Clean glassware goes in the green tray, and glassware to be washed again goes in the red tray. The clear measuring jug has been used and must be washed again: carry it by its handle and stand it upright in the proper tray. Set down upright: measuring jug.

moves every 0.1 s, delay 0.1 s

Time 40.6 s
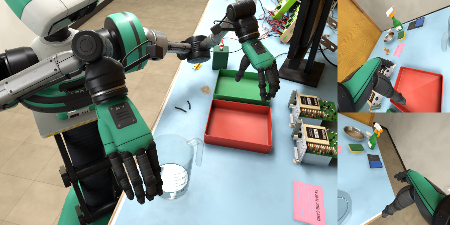C539 R489600329500600500551500414096t515488623i521606624m504606625r487607622l472604602e396583342 L564620420500600500449500586096t515512623i521394624m504394625r487393622l472396602e531628499

hold
R500499500
R500496500e498493501
R499492501e498489503 L500501500e497497502
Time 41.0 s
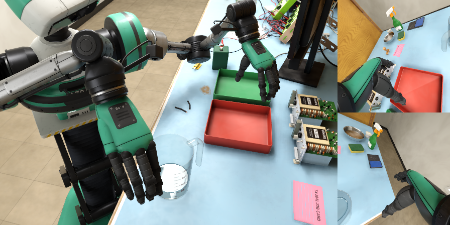C539 R489600329500600500551500414096t515488623i521606624m504606625r487607622l472604602e396583342 L564620420500600500449500586096t515512623i521394624m504394625r487393622l472396602e531628499

R499488501e497485504 Le495495503
R499487502e497484504 Le494494504
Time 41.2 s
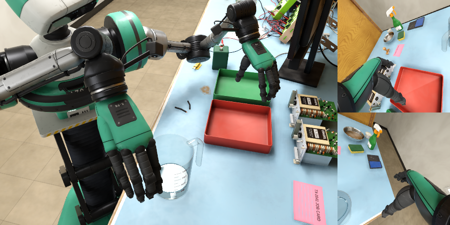C539 R489598329500600500551500414096t515488623i521606624m504606625r487607622l472604602e396581342 L564621420500600500449500586096t515512623i521394624m504394625r487393622l472396602e530627499

R500485501e497481505 Le493493504
R500483500e497479505 Le492492504
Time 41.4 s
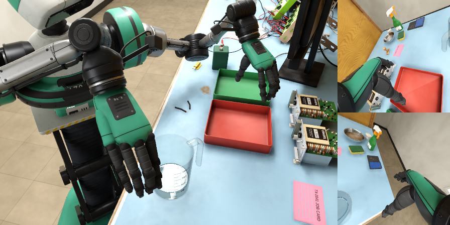C539 R489596330500600500551500414096t515488623i521606624m504606625r487607622l472604602e396578343 L564621420500600500449500586096t515512623i521394624m504394625r487393622l472396602e529626500

R500480500e497476506 Le491490505
R500480500e497475506 Le491489506
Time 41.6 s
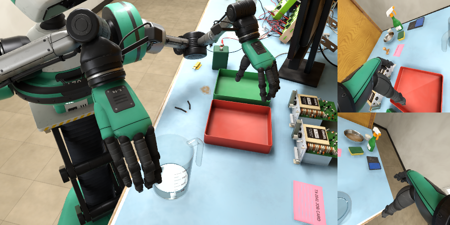C539 R489592330500600499551500414096t515488623i521606624m504606625r487607622l472604602e395573344 L564620420500600500449500586096t515512623i521394624m504394625r487393622l472396602e528625501

R499479500e498475506 Le491489505
R500478500e498475506 Le490489505
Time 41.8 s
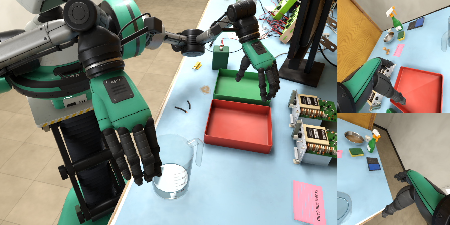C539 R489588330500600500551500414096t515488623i521606624m504606625r487607622l472604602e395568345 L564621420500600500449500586096t515512623i521394624m504394625r487393622l472396602e526622502

R500477500e498475506 L500500499e490488505
R500477500e498475505 Le490487505
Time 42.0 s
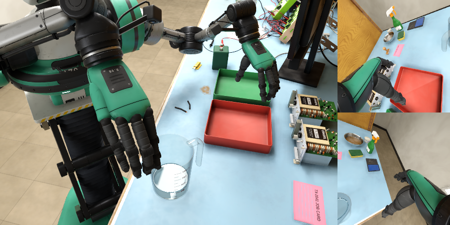C539 R489583330500600500551500414096t515488623i521606624m504606625r487607622l472604602e394563347 L564621420500600500449500586096t515512623i521394624m504394625r487393622l472396602e524620503

R499478499e498475505 Le490487505
R500479499e498475505 Le490486505
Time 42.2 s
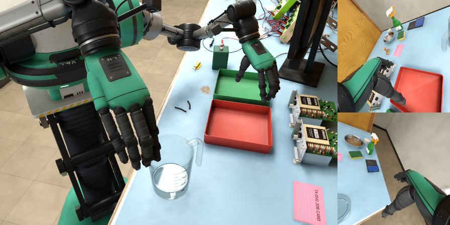C539 R489578330500600500551500414096t515488623i521606624m504606625r487607622l472604602e394558348 L564621420500600500449500586096t515512623i521394624m504394625r487393622l472396602e522617504

R500481500e498477504 L500500500e490486505
R500482500e499479503 Le491487504
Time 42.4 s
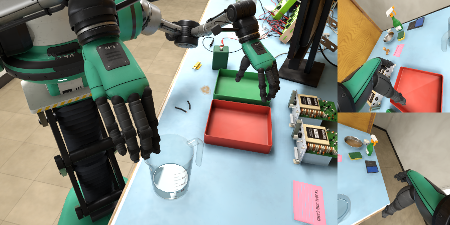C539 R489574330500600500551500414096t515488623i521606624m504606625r487607622l472604602e394553349 L564621420500600500449500586096t515512623i521394624m504394625r487393622l472396602e520615505

R500485500e499482503 Le492489504
R500488499e499485502 L500500500e494491503
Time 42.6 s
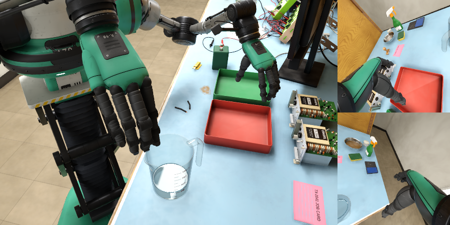C539 R489570330500600499551500414096t515488623i521606624m504606625r487607622l472604602e394548350 L564621420500600501449500586096t515512623i521394624m504394625r487393622l472396602e519612506

R500490499e499488502 L500499500e496493502
R500492499e499490502 Le497495501
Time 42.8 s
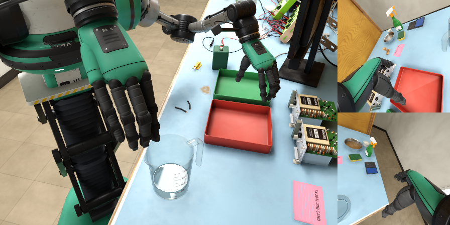C539 R489568330500600500551500414096t515488623i521606624m504606625r487607622l472604602e394545350 L564621420500600500449500586096t515512623i521394624m504394625r487393622l472396602e517610506

R500495500
hold
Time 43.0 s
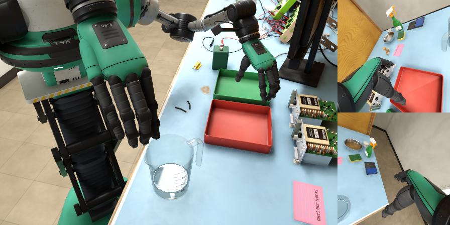C539 R489567329500600500551500414096t515488623i521606624m504606625r487607622l472604602e393543350 L564621420500600501449500586096t515512623i521394624m504394625r487393622l472396602e517609507

hold
R500499500
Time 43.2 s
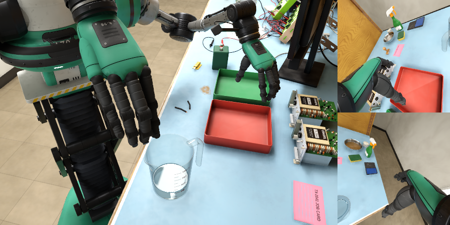C539 R489567329500600500551500414096t515488623i521606624m504606625r487607622l472604602e393543350 L564621420500600501449500586096t515512623i521394624m504394625r487393622l472396602e517609507

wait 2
Le501495504
Le503485511
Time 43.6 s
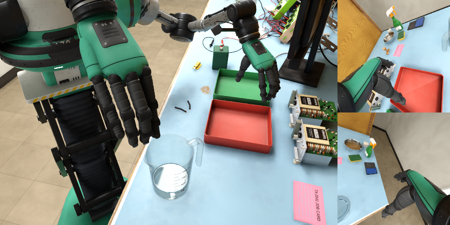C539 R489567329500600500551500414096t515488623i521606624m504606625r487607622l472604602e394543350 L564621420500600500449500586096t515512623i521394624m504394625r487393622l472396602e517609507

Le506475516
Le506472517
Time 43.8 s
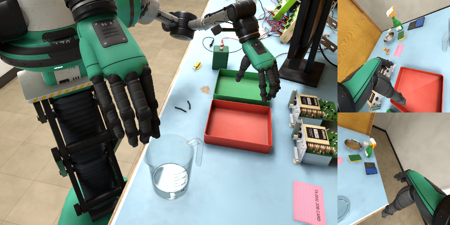C539 R489567329500600500551500414096t515488623i521606624m504606625r487607622l472604602e394543350 L564620420500600500449500586096t515512623i521394624m504394625r487393622l472396602e517606508

Le506472515
Le505473513
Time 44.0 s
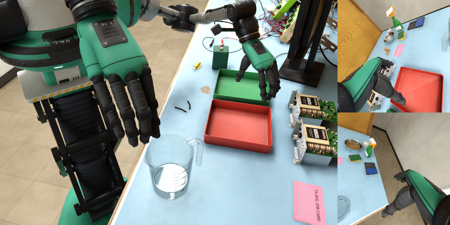C539 R489567329500600500551500414096t515488623i521606624m504606625r487607622l472604602e393543350 L564620420500600501449500586096t515512623i521394624m504394625r487393622l472396602e519600512

L499500500e504474511
Le504475508
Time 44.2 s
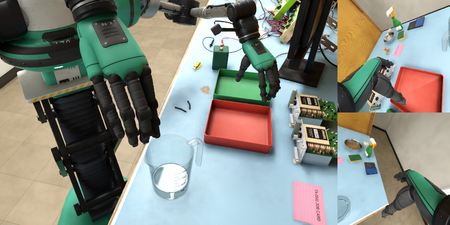C539 R489567329500600500551500414096t515488623i521606624m504606625r487607622l472604602e393543350 L564620420500600501449500586096t515512623i521394624m504394625r487393622l472396602e520595515

Le503476508
L500500499e503479506
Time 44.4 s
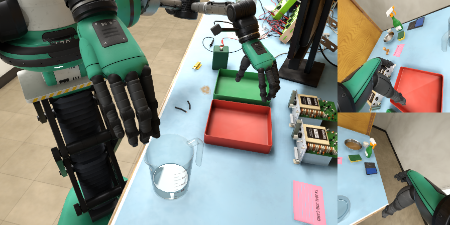C539 R489567329500600500551500414096t515488623i521606624m504606625r487607622l472604602e393543350 L564620420500600501449500586096t515512623i521394624m504394625r487393622l472396602e520590517

L499501498499499501500t500496501i500504501m500504500r500505500l500503502e502484504
L499503496497497502500t500490501i500510501m500510500r500510500l500507504
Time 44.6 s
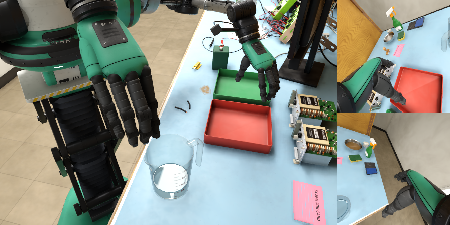C539 R489567329500600500551500414096t515488623i521606624m504606625r487607622l472604602e393543350 L564620420501600500450500586096t515512623i521394624m504394625r487393622l472396602e521585518

L498505495494494503500t500489501i500512501m500512500r500512500l500509505
L496507492491491503500t500487500i500512500m500512500r500512500l501509504e494514501
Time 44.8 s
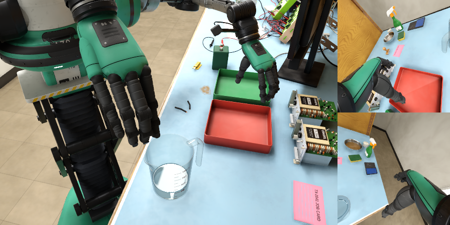C539 R489567329500600499551500414096t515488623i521606624m504606625r487607622l472604602e393542350 L564621419499600499448501585093t515507624i521400625m504398625r488399622l472399604e521583518

L495509491490489504500t500488500i500511500m500512500r500512500l501510503
L493511490489487504500t500488500i500511500m500512500r500512500l500509502
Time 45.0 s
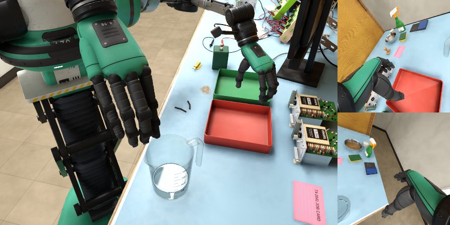C539 R489567329500600500551500414096t515488623i521606624m504606625r487607622l472604602e393543350 L563622418497600493443504582077t515499624i521408626m504407625r488407622l472405607e520586519

L492511489488486505500t500487500i500511500m500512500r500512500l500510501
L490511489487485504500t500488500i500511500m500512500r500512500l500512500
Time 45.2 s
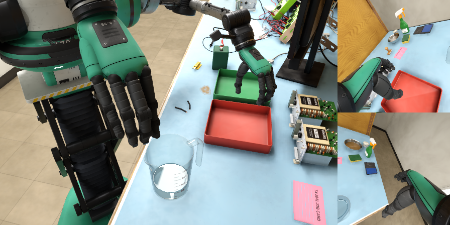C539 R489567329500600500551500414096t515488623i521606624m504606625r487607622l472604602e393543350 L562625415495599486436508576062t515492624i521415626m504414625r488414622l473412609e519588519

L489511490487485504500t500490500i500512500m500512500r500512500l500512500
L488511491487484504500t500492500i500506500m500505500r500505500l500505500
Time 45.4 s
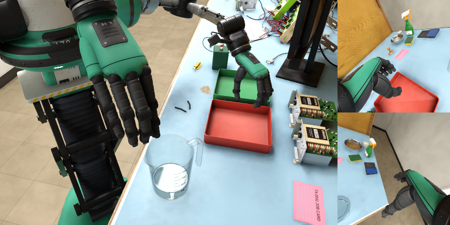C539 R489567329500600500551500414096t515488623i521606624m504606625r487607622l472604602e393543350 L560627413494597476428512569047t515484624i521422626m504422625r488422622l473419609e517591520

L487510491487484504500t500498500i500504500m500504500r500504500l500504500
L486510491487484504500m500501500
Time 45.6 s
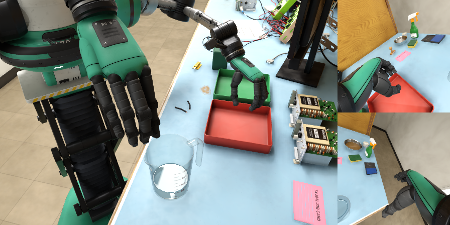C539 R489567329500600499551500414096t515488623i521606624m504606625r487607622l472604602e394543350 L558629410494594467421516559035t515478625i521429626m504428625r488428622l473425609e514595521

L485509492487485504500t500497499i500504499m500503499
L484509492487485504500t500499500i500501500m500501500
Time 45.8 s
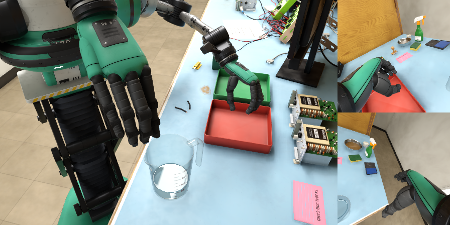C539 R489567329500600499551500414096t515488623i521606624m504606625r487607622l472604602e394543350 L555631408496591458414519548034t515478625i521430626m504429625r488429622l473427609e510599521

L483508492487485503500t500497500i500502500
L482508493487485503500t500494499i500503500m500501500
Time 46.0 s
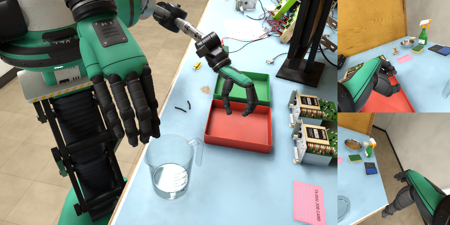C539 R489567329500600499551500414096t515488623i521606624m504606625r487607622l472604602e394543350 L553632407498588452411520540031t515477624i521431625m504430625r488430622l473427609e505606521

L481508493487485503500t499500500i500499500m500501500
L480508493487485503500t500502500m499500500
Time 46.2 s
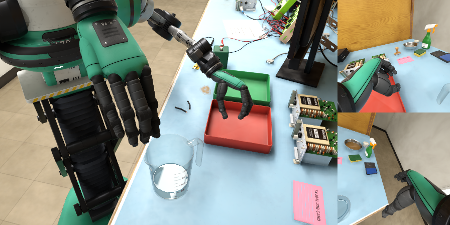C539 R489567329500600499551500414096t515488623i521606624m504606625r487607622l472604602e394543350 L548634405502581442406521526028t515474624i521433625m504430625r488430622l473427609e499613519

L480508492486485502500m500499500
L479507493486485502500
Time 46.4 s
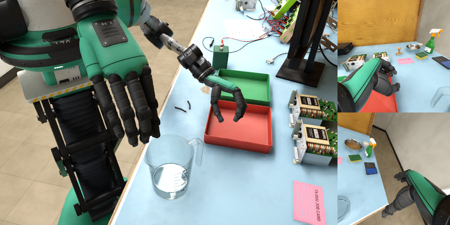C539 R489567329500600499551500414096t515488623i521606624m504606625r487607622l472604602e394543350 L545635403507576435403520514029t515475624i521431625m504431625r488430622l473427609e490621517

L477508493485486503500e443522481
L476507493485487503500e448513485
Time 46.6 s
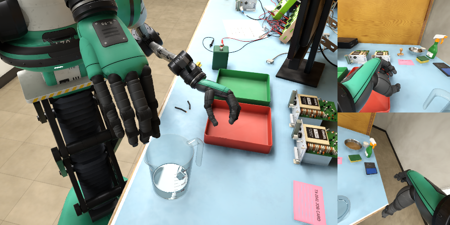C539 R489567329500600499551500414096t515488623i521606624m504606625r487607622l472604602e394543350 L541637401513569429402520501031t515476624i521430625m504430625r488430622l473427609e478627513

L474507493484488503500e455506489
L474507494484489503500e458501492
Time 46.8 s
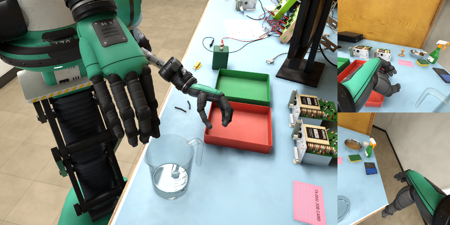C539 R489567329500600500551500414096t515488623i521606624m504606625r487607622l472604602e394543350 L536638400519562424402517490031t515476624i521430625m504430625r488430622l473427609e468630510

L474507494484492503500e463498495
L475506494485495503500e470496498
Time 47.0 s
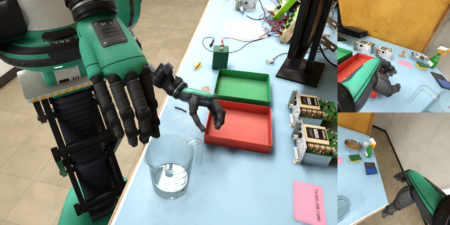C539 R489567329500600500551500414096t515488623i521606624m504606625r487607622l472604602e393543350 L531639398524554419403513481031t515476624i521430625m504430625r488430622l473427609e459631508

L478505494486497504500e480495502
L481504495488499504500e491495505
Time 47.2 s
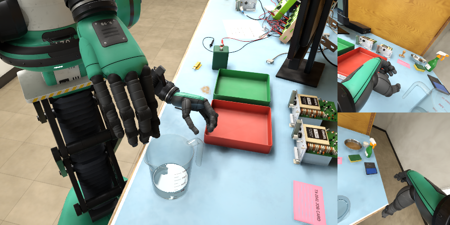C539 R489567329500600500551500414096t515488623i521606624m504606625r487607622l472604602e393543350 L526640397526545415403509475031t515476624i521430625m504430625r488430622l473427609e453630507

L485503496490501503500e499495508
L489504498493502502500e504496509
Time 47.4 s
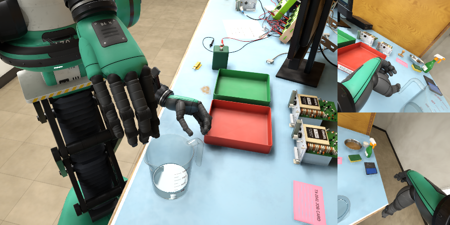C539 R489567329500600500551500414096t515488623i521606624m504606625r487607622l472604602e393543350 L522640396526538411404504474031t515476624i521430625m504430625r488430622l473427609e450629508

L492502498495503502500e505497507
Le504498505
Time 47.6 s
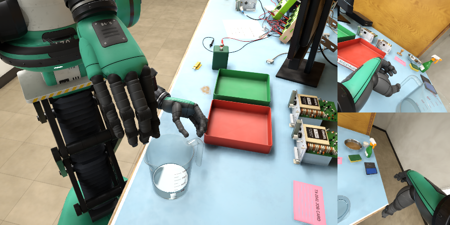C539 R489567329500600500551500414096t515488623i521606624m504606625r487607622l472604602e393543350 L519641395524534409403501475031t515476624i521430625m504430625r488430622l473427609e451628510

hold
hold
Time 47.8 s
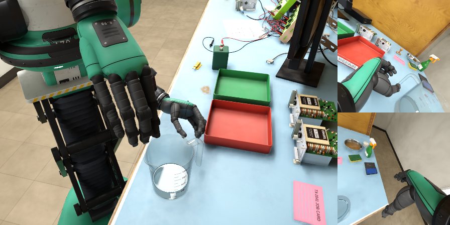C539 R489567329500600499551500414096t515488623i521606624m504606625r487607622l472604602e393543350 L518641395522532408403500477031t515476624i521430625m504430625r488430622l473427609e451627511

L501500493500499500500e508505495
L503500485499498499500e517511488
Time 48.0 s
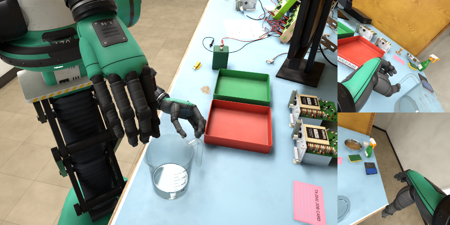C539 R489567329500600499551500414096t515488623i521606624m504606625r487607622l472604602e393543350 L518641395522532408403500477031t515476624i521430625m504430625r488430622l473427609e452627511

L505501477498497499500e523515482
L507501475498497499500e525515479
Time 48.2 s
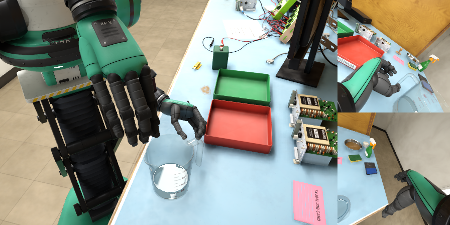C539 R489567329500600499551500414096t515488623i521606624m504606625r487607622l472604602e393543350 L518641392523532408403500475031t515476624i521430625m504430625r488430622l473427609e455629509

L507500476e526512481
L506500480499499500500e525509484
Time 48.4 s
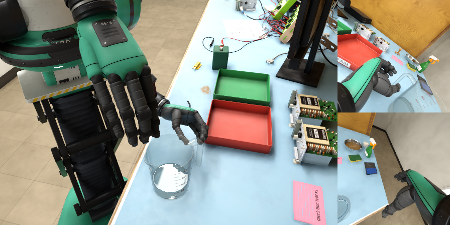C539 R489567329500600499551500414096t515488623i521606624m504606625r487607622l472604602e393543350 L520641387526530408404500473031t515476624i521430625m504430625r488430622l473427609e459632504

L504500485e517507487
L503501489500499500500e508505489
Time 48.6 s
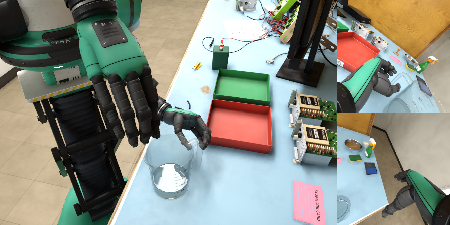C539 R489567329500600499551500414096t515488623i521606624m504606625r487607622l472604602e393543350 L521641382526529408404500473031t515476624i521430625m504430625r488430622l473427609e464634501

hold
L501499498
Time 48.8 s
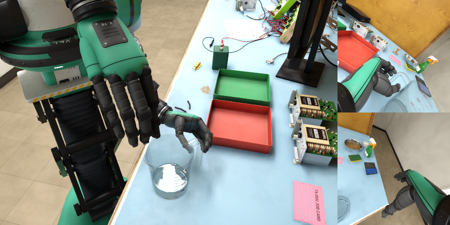C539 R489567329500600499551500414096t515488623i521606624m504606625r487607622l472604602e393543350 L522642380527529408404500472031t515476624i521430625m504430625r488430622l473427609e466636498

hold
hold
hold
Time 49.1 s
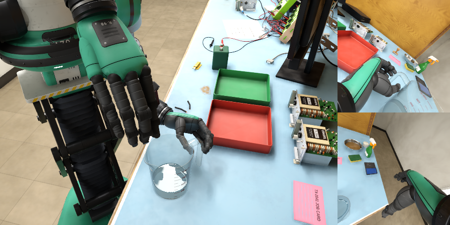C539 R489567329500600499551500414096t515488623i521606624m504606625r487607622l472604602e393543350 L522641379527529408404500472031t515476624i521430625m504430625r488430622l473427609e467636498

Lt500496500i500505500m500505500r500505500l500505500
hold
Lt500496500i500506500m500505500r500505500l500505500
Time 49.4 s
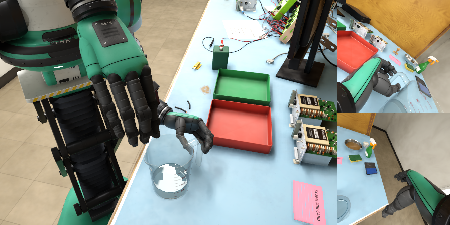C539 R489567329500600499551500414096t515488623i521606624m504606625r487607622l472604602e393543350 L522641380527529408404500472029t515475624i521431626m504431625r488431622l473429609e467636498

Lt500496500i500506500m500505500r500505500l500505500
Li500506500m500505500r500505500l500505500
